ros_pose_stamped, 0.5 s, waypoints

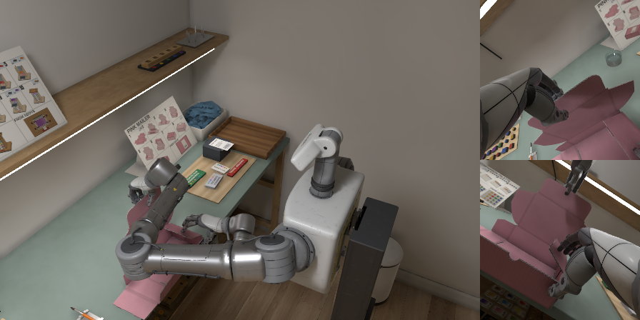R 549 -67 911, 54 15 -82, 83 7 56, 82, tips 11 1 133, 26 98 135, 7 101 135, -11 101 131. L 703 21 1100, 4 -1 -100, -100 4 -4, 18, tips 16 -32 134, 25 -67 135, 6 -65 136, -11 -65 132. Base. Camera -159 971 2171, 36 -73 -58, -89 -46 2
right_pose: {position: {x: 0.5495, y: -0.0674, z: 0.9112}, orientation: {x: 0.635, y: 0.714, z: 0.250, w: 0.159}}
right_gripper: {position: 0.0822}
right_thumb: {thumb_x: 0.0105, thumb_y: 0.0010, thumb_z: 0.1335}
right_index: {index_x: 0.0263, index_y: 0.0979, index_z: 0.1349}
right_middle: {middle_x: 0.0066, middle_y: 0.1010, middle_z: 0.1351}
right_ring: {ring_x: -0.0112, ring_y: 0.1013, ring_z: 0.1315}
left_pose: {position: {x: 0.7026, y: 0.0210, z: 1.0996}, orientation: {x: -0.693, y: 0.720, z: -0.017, w: 0.013}}
left_gripper: {position: 0.0178}
left_thumb: {thumb_x: 0.0156, thumb_y: -0.0323, thumb_z: 0.1341}
left_index: {index_x: 0.0248, index_y: -0.0673, index_z: 0.1353}
left_middle: {middle_x: 0.0062, middle_y: -0.0654, middle_z: 0.1356}
left_ring: {ring_x: -0.0114, ring_y: -0.0649, ring_z: 0.1317}
base: {forward: 0.0000, left: 0.0000, turn_left: 0.000}

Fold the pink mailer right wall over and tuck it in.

right_pose: {position: {x: 0.5495, y: -0.0674, z: 0.9108}, orientation: {x: 0.635, y: 0.714, z: 0.248, w: 0.159}}
right_gripper: {position: 0.0792}
right_thumb: {thumb_x: 0.0105, thumb_y: 0.0034, thumb_z: 0.1343}
right_index: {index_x: 0.0263, index_y: 0.0954, index_z: 0.1351}
right_middle: {middle_x: 0.0066, middle_y: 0.1012, middle_z: 0.1355}
right_ring: {ring_x: -0.0112, ring_y: 0.1014, ring_z: 0.1315}
left_pose: {position: {x: 0.6775, y: 0.0225, z: 1.1028}, orientation: {x: -0.693, y: 0.721, z: -0.005, w: 0.007}}
left_gripper: {position: 0.0009}
left_thumb: {thumb_x: 0.0172, thumb_y: -0.0401, thumb_z: 0.1341}
left_index: {index_x: 0.0248, index_y: -0.0576, index_z: 0.1355}
left_middle: {middle_x: 0.0062, middle_y: -0.0550, middle_z: 0.1352}
left_ring: {ring_x: -0.0114, ring_y: -0.0558, ring_z: 0.1313}
